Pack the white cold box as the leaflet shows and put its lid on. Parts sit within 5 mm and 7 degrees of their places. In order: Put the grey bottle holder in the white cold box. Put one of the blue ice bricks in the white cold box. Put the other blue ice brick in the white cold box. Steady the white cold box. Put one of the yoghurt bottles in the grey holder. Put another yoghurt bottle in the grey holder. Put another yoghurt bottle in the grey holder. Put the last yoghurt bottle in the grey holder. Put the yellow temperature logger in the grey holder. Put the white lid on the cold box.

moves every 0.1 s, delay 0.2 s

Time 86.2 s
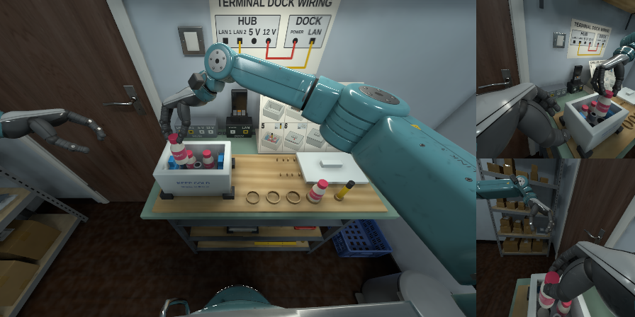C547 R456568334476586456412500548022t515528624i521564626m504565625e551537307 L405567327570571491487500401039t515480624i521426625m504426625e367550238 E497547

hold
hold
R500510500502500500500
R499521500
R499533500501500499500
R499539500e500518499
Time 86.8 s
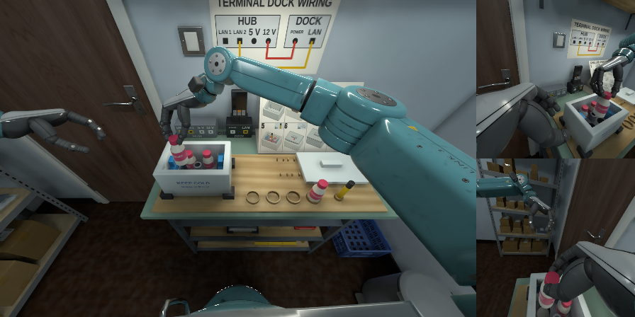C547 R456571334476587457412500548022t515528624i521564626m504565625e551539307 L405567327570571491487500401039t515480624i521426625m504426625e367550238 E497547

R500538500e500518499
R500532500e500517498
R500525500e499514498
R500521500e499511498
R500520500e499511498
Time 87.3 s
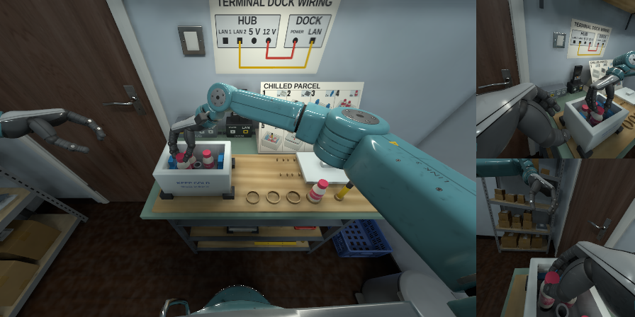C547 R456589334477587458412500548022t515528624i521564626m504565625e551548307 L405567327570571491487500401039t515480624i521426625m504426625e367550238 E497547

R500519500e499510498
R500513500
hold
hold
hold
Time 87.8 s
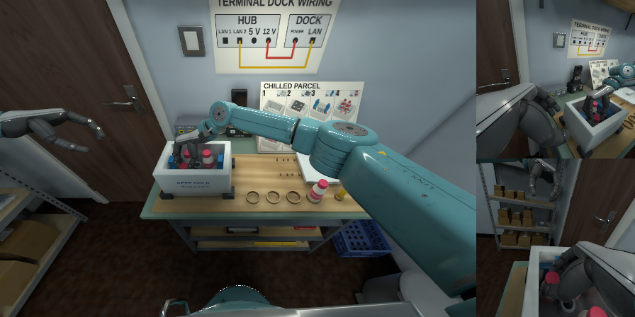C547 R456599334476587458412500548022t515528624i521564626m504565625e550553306 L405567327570571491487500401039t515480624i521426625m504426625e367550238 E497547

Rt501513497i499489497m500496499
Rt500505499i500496499m500499499
R500500500t500499500i500501500m500501500
R500498500t500499500i500501500
R501490500t500498500i500502500m500502500
R504480499t500498500i500502500m500503500
R518473498500501500500t500495500i500507500m500506500
R533473496500502500500i500508499m500506500
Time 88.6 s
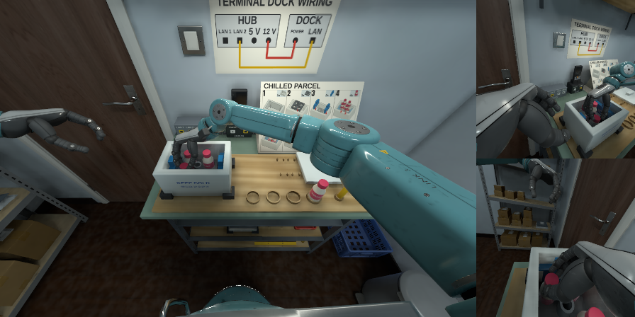C547 R456596334477588458412500548026t515525625i521566626m504567625e550552306 L405567327570571491487500401039t515480624i521426625m504426625e367550238 E497547

R545477495500503501500i500505499m500504500e552486501
R550483494499504501500t501499500e555488497
R553488493499504500500
R554492492499503500500
R554494493499503500500
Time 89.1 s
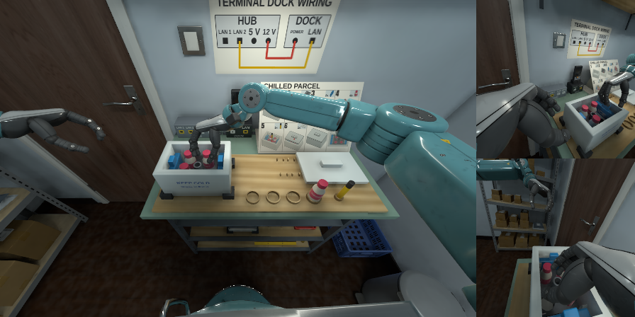C547 R477584332473587459415499553037t515521625i521573625m504573625e572545307 L405567327570571491487500401039t515480624i521426625m504426625e367550238 E497547

R554496493499503500500e548497480
R555498493499503500500i500499500
R555499493499504499500
R554501493499504499500
R554501493499503500500
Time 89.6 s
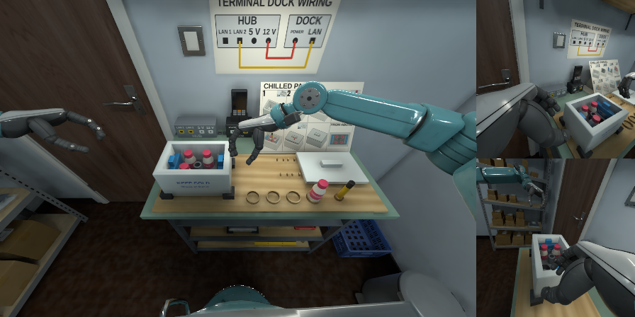C547 R506581328470587461419499559037t515521625i521573625m504573625e599544297 L405567327570571491487500401039t515480624i521426625m504426625e367550238 E497547

R554503493499503500500e535500466
R554504493499504500500e532497465
R554506493499504500500
R554507493499503500500
R553509494499503500500
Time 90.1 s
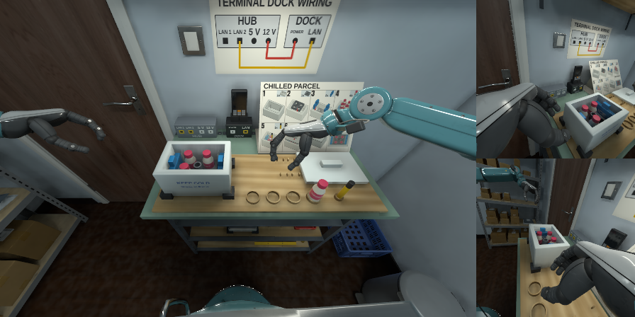C547 R535583324467587463424499565037t515521625i521572625m504573625e620544280 L405567327570571491487500401039t515480624i521426625m504426625e367550238 E497547

R552512494499503499500
R547516494500503499500
R541519495500503500500
R528519496
R516517498
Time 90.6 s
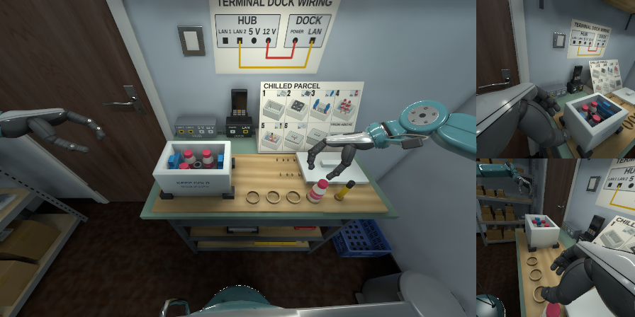C547 R562589321465587465428499569037t515521625i521572625m504573625e631544261 L405567327570571491487500401039t515480624i521426625m504426625e367550238 E497547

R507511499
R502505500
hold
hold
hold
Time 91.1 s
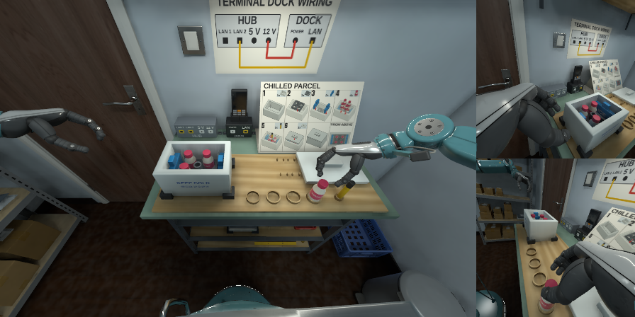C547 R568595320465587465429499570037t515521625i521572625m504573625e632545257 L405567327570571491487500401039t515480624i521426625m504426625e367550238 E497547

R499509501t500498500i500502500m500502500
R499518502500501499500
R500520502
R500517502
R499510501500500500500
hold
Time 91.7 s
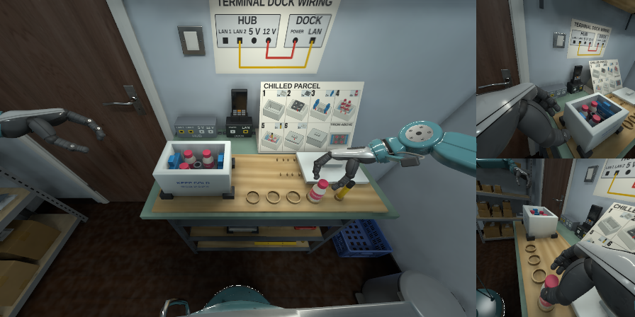C547 R568601321465587465429500571040t515519625i521574625m504575625e632546258 L405567327570571491487500401039t515480624i521426625m504426625e367550238 E497547

R500500500
hold
Rt500504500i500497500m500497500
Rt500509500i500491500m500491500
Rt500512500i500488500m500488500
Rt500503500i500498500m500499500
Rt501508498i499495499m501498499
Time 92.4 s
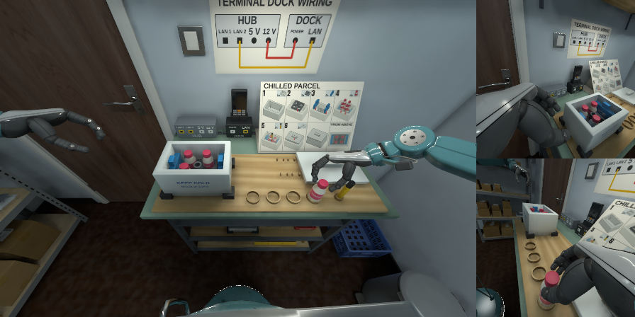C547 R568604321465587465429500571034t515523625i521571626m504572625e631547259 L405567327570571491487500401039t515480624i521426625m504426625e367550238 E497547

Rt501514496i499492497m501497498
R500498500t501517495i499489497m500494498
R500491500t501510498i500493498m500496499
R497482500t501510497i500492498m500496499
R485475502500499500500e498492507
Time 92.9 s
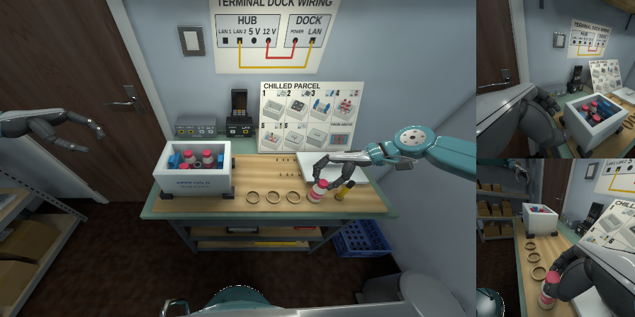C547 R568603321465587465429500571022t515529624i521566625m504567625e631547259 L405567327570571491487500401039t515480624i521426625m504426625e367550238 E497547

R472470505500497500500t501512497
R461470506500495500500t501513496i499491497m500495498
R455473506500495500500t502515496i499490497
R452474507500495500500t502516496i499489497m500494498
R451476507500495501500
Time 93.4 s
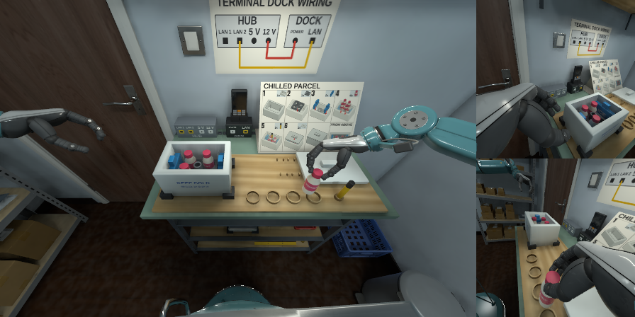C547 R557591322467587463426501568022t515529624i521566625m504567625e629545264 L405567327570571491487500401039t515480624i521426625m504426625e367550238 E497547

R451478507500494501500e476494535
R451479507500494500500
R450479508500495500500
R449481507500495501500
R449482507501495501500
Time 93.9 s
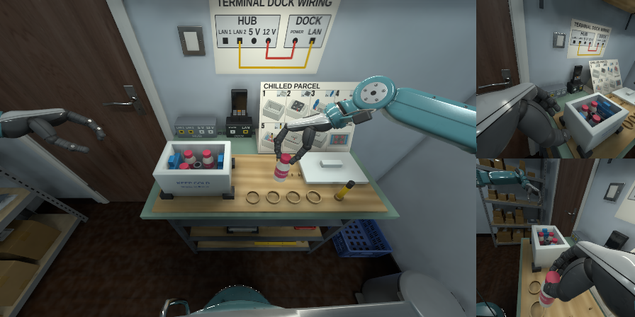C547 R531578326471587460420501560022t515529624i521565625m504567625e617543283 L405567327570571491487500401039t515480624i521426625m504426625e367550238 E497547

R449483507501495500500e460489529
R449484508501495500500e458487526
R448486508500495500500e455490523
R448488507500495501500e451493521
R448490507501495501500e449494517
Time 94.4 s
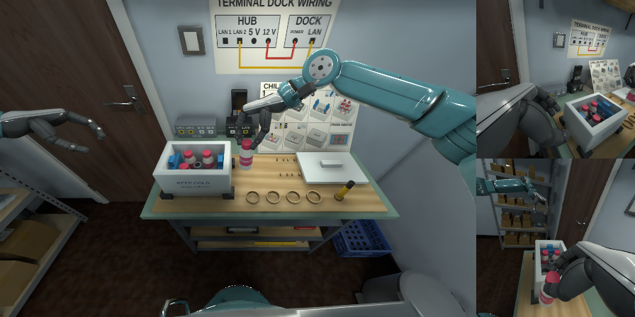C547 R504569330475587457414501551022t515529624i521565625m504567625e596538299 L405567327570571491487500401039t515480624i521426625m504426625e367550238 E497547

R453496506501495500500e452497512
R459501506501496500500e457499508
R471508505
R482511503500499501500
R492509501
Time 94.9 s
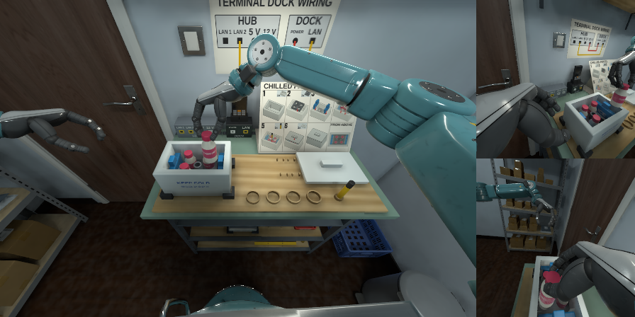C547 R478565333479587455410501543022t515529624i521565625m504567625e570535308 L405567327570571491487500401039t515480624i521426625m504426625e367550238 E497547

R497505500
hold
hold
hold
R501509500502500499500
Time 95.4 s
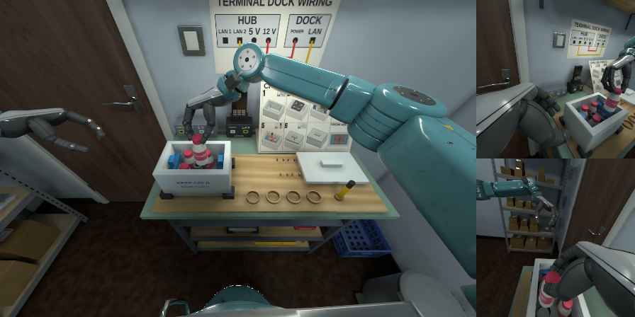C547 R473569334479587454409500542022t515529624i521565625m504567625e565537308 L405566327570571491487500401039t515480624i521426625m504426625e367550238 E497547

R501520499503500498500
R500532500
R500539500501500500500
R500538500e502518498
R501532500
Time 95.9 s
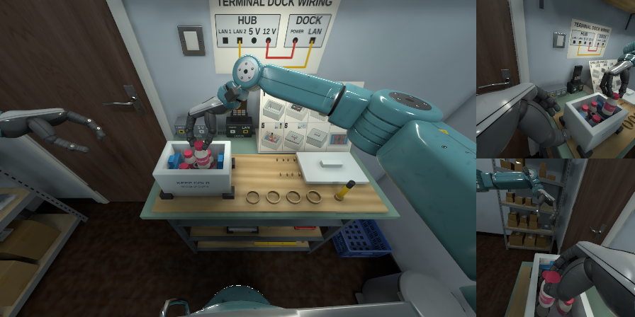C547 R473577334481588457409501542022t515529624i521565625m504567625e565541308 L405567327570571491487500401039t515480624i521426625m504426625e367550238 E497547

R500525500
R500522500
R500520500
R500519500
R500512500
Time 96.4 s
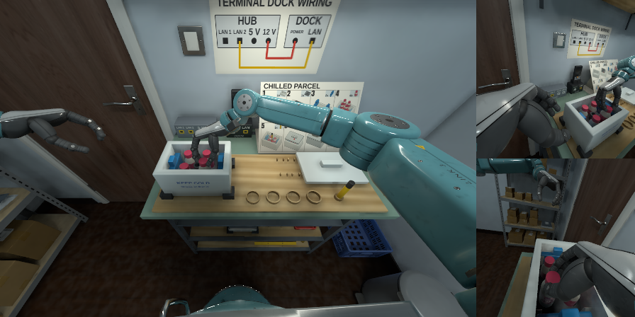C547 R473594334480588457409500542022t515529624i521565625m504567625e565550307 L405567327570571491487500401039t515480624i521426625m504426625e367550238 E497547

R500505500
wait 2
Rt500508498i500495499m500498500
R500500500t499500500i500499500m500499500
Rt500499500i500501500m500501500
R500498500t500499500i500502500m500502500
R501489500t500498500i500502500m500503500
R505479499500501500500t500498500i500503500m500503500
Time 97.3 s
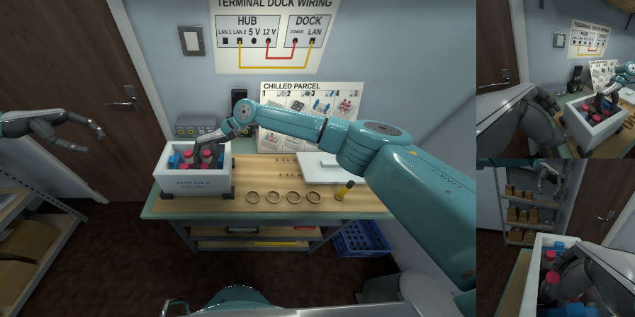C547 R473599334480588457409500542025t515527625i521566626m504567625e565553307 L405567327570571491487500401039t515480624i521426625m504426625e367550238 E497547

R520473497500504500500t500494500i500505500m500505500e527481500
R536473495500508500500m500503500e545479496
R548477494500511500500e555482490
R553484493499512500500e557487483
R555488493499512500500e557489477
